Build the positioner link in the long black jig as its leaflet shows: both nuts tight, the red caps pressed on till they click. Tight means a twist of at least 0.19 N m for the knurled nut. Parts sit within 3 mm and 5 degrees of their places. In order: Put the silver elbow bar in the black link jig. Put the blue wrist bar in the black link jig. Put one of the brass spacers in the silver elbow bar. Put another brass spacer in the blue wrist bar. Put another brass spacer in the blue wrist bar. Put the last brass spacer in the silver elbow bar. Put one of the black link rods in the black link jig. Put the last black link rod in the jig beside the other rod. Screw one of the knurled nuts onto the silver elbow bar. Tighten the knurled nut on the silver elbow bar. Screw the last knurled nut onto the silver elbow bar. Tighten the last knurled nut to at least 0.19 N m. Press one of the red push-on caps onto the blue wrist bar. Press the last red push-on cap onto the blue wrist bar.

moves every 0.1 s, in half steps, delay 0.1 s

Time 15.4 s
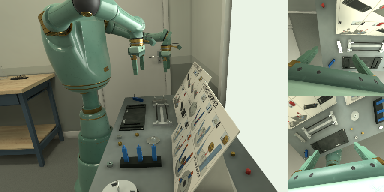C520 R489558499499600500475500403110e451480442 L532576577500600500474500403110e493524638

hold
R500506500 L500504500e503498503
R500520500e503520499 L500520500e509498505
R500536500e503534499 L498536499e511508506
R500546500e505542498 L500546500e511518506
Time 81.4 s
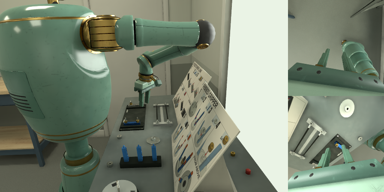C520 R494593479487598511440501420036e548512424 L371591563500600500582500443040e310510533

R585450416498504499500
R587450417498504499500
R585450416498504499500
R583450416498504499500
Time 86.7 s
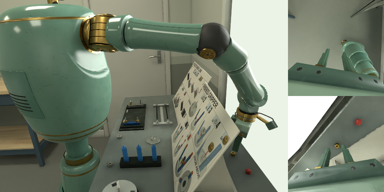C520 R579621416486599510443500418036e542516385 L371591563500600500582500443040e310510533

R490516503
R490526505
R490532505
R493528502
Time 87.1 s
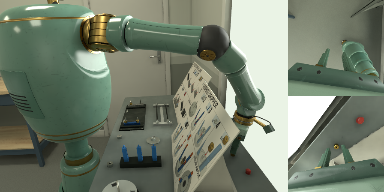C520 R577625417486599510443500418036e542517386 L371591563500600500582500443040e310510533

R498520499
hold
R500502500
hold
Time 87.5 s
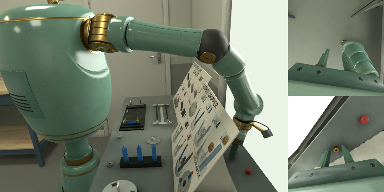C520 R576629417486599510442500418036e543520389 L371591563500600500582500443040e310510533

R498500499500500500464
hold
hold
hold
hold
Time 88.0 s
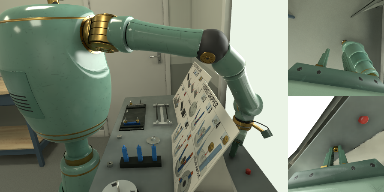C520 R576629417486599510442500418015e543520389 L371591563500600500582500443040e310510533

hold
R503492499
R505484498
R508472496
R510460495
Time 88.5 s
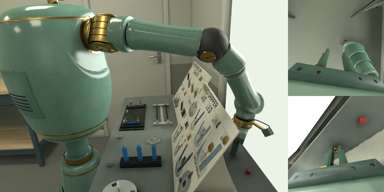C520 R577627417486599510443500418015e542519388 L371591563500600500582500443040e310510533

R507448492
R506436485
R503424482
R498416478
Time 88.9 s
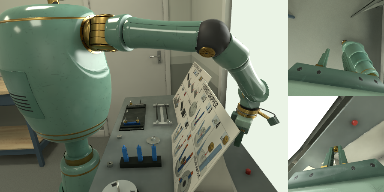C520 R579614414487599510443500418015e540514381 L371591563500600500582500443040e310510533

R498412476
R498412476501500503500
R498412476
R498412476e471492459
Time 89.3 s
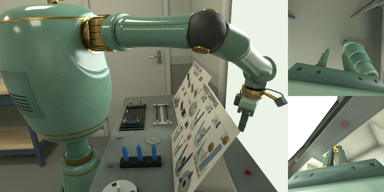C520 R579595409486599510443501418015e533509368 L371591563500600500582500443040e310510533

R498412478e471496468
R498412478e476494474
R498410478
R498412478
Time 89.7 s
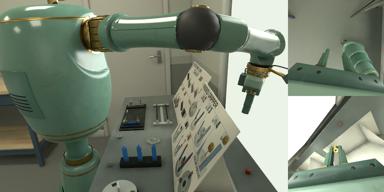C520 R578575404487599511443501418015e526507361 L371590563500600500582500443040e310510533

R496416477
R497422480
R499440485
R499462491
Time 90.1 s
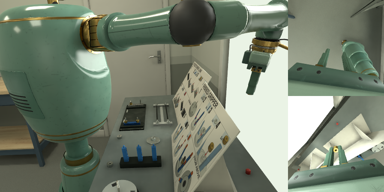C520 R578558399487599510443501418015e523504357 L371591563500600500582500443040e310510533

R500482496
R501494498
Re502508501
hold
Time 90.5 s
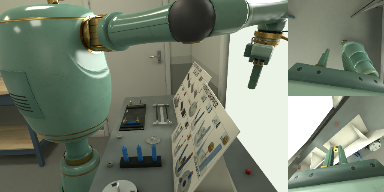C520 R578554398486599510443500418015e522502357 L371591563500600500582500443040e310510533

hold
hold
B502505494
B505514483
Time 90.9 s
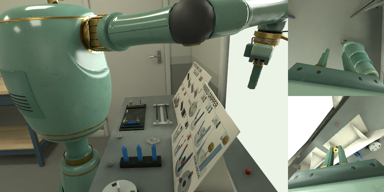C520 R578554398486598510443500418015e523503357 L371591563500600500582500443040e310510533

B509523471
B514532459
B517540449
B520547441
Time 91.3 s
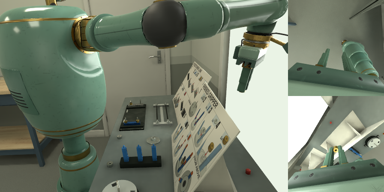C520 R566554392487598512435500424015e509503357 L377590578500600500576500435040e312510551

B523552434
B525556428
B527559425
B528560424
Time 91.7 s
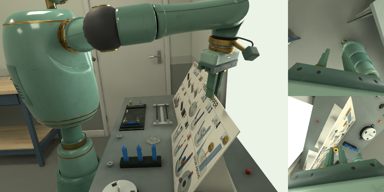C520 R539554384490598514420500440015e479503361 L394590605500600500561500421040e324510590

B527559425
B525557428
B523553432
B521548439
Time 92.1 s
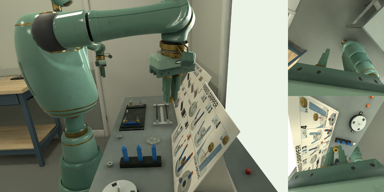C520 R510554383493599516409500459015e445503374 L418591631500600500542500409040e347510632

B518541448
B514533458
B510525469
B506516481
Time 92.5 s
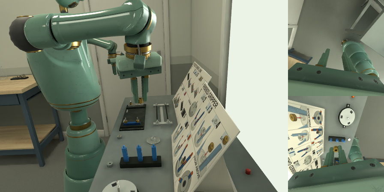C520 R491554386496599516404500473015e423503387 L436591644500600499528500404040e368510658

hold
hold
hold
hold
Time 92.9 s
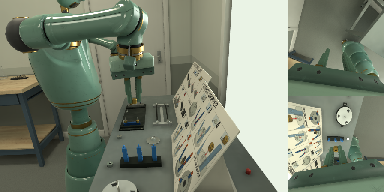C520 R488554386496598517403500475015e419503391 L439590646500600500525500403040e373510663

hold
R498502516
R498510533
R498520561
